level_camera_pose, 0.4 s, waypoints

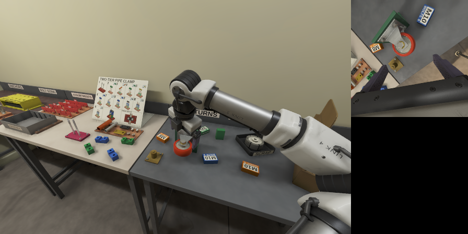R 31 308 400, 2 95 31, 66 22 -72, 107. Base. Camera 514, 0 49 87, 100 0 0
R508577350502595531566522428107 B500500500

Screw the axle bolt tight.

R507575346503593537566526430110
